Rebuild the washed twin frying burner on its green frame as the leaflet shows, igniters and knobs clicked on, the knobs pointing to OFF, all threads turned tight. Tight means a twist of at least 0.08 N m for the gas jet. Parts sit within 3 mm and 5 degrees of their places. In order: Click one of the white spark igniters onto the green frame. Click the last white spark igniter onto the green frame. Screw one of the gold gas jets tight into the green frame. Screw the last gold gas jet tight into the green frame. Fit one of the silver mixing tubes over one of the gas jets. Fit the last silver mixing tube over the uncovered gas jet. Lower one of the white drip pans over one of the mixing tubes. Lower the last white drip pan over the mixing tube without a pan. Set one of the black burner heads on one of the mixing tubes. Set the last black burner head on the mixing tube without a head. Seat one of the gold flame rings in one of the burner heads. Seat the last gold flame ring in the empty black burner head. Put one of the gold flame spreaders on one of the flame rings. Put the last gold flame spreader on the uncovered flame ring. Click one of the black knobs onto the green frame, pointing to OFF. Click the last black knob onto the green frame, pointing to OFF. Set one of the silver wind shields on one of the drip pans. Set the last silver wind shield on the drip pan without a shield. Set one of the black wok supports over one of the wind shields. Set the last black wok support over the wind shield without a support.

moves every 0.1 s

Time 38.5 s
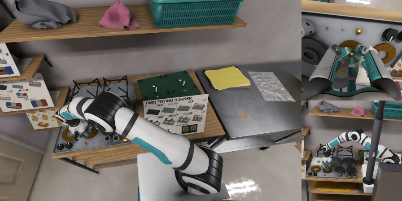C554 R394701334499600499422500563011t500485646i514496645m508510646r492510646l486496645e470580299

R532491529501483499500i489503494m491489492l512502493
R533491529501483500500
R533492528500483500500
R533491529500483500500
R533491529500482499500
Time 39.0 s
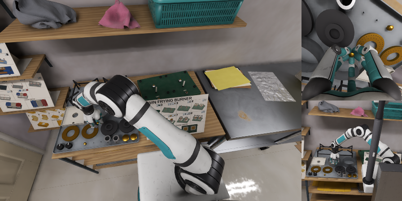C554 R412697351500600500406500534011t500485646i514496645m508510646r492510646l487496645e479571307

R533492529500482499500
R533492529501483500500
R533491529501483500500
R533491528500482500500i488502494r510490492l512501493
R533492528500482500500
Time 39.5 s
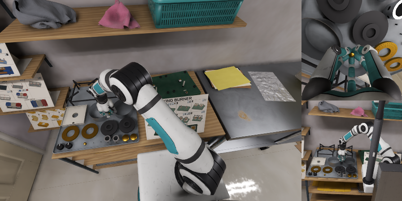C554 R430693367499600500400499500011t500485646i514495645m508510646r492510646l487496645e488565314

R533492529500483499500
R533491529500483499500
R533491529501482500500
R533491529501482500500
R533492529500483500500
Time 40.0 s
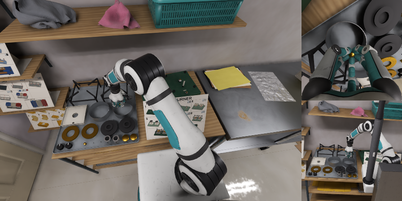C554 R448689384500600500406500466011t500485646i514495645m508510646r493510646l487496645e498563321

R533492529500483500500
R533492529501483500500
R533492529501483500500
R533495528500482499500
R533498528500482499500
